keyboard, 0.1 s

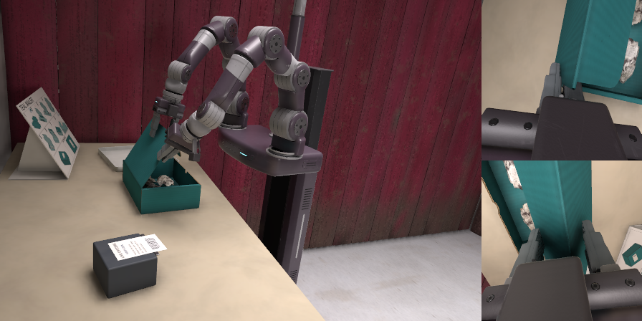R -238 338 1253, -21 97 -12, -85 -24 -48, 52. L -201 364 1107, -62 71 32, 76 47 44, 7. Base. Camera 551, 3 30 95, 99 -11 0

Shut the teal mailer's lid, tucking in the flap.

R> d2 r2 w1 z7 L> x3
